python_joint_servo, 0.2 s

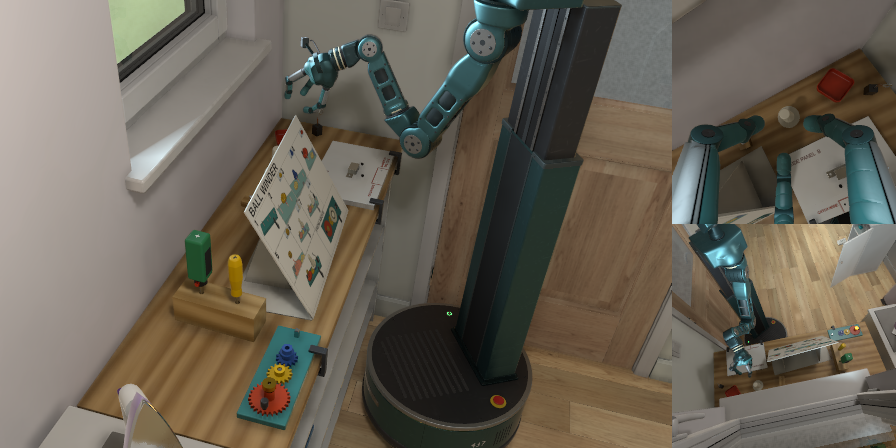R joints 49 17 128 33 -84 138, 445 -310 1054, 41 -35 -84, -91 -9 -41, 53, tips 0 -35 153, 31 18 153, -30 17 152. Torso joints 704. Base. Camera 852 1360 1927, -24 -76 -60, -96 26 6
arm.servo_j([0.854, 0.305, 2.234, 0.575, -1.461, 2.414])
arm.gripper.move(0.053)
arm.move_thumb(0.000, -0.035, 0.153)
arm.move_index(0.031, 0.018, 0.153)
arm.move_middle(-0.030, 0.017, 0.152)
torso.move(0.704)
base.move(0.000, 0.000, 0.000)

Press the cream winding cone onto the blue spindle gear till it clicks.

arm.servo_j([0.807, 0.251, 2.078, 0.484, -1.210, 2.467])
arm.gripper.move(0.054)
